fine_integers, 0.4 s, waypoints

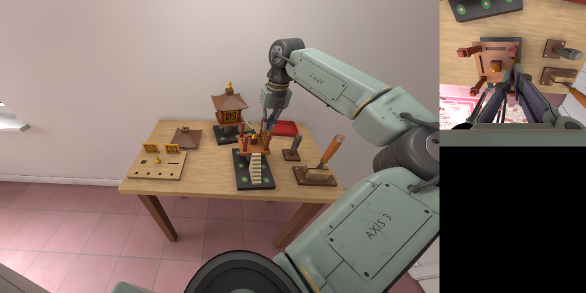R 749 14 197, 0 0 -100, 37 -93 0, 5. Base. Camera 234 27 547, 69 24 -68, 33 -94 0
74884,1439,19683,30844,5915,-3,519,0,0,0

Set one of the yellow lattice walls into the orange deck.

74884,1439,18883,30819,5968,43,230,-37,-23,-1
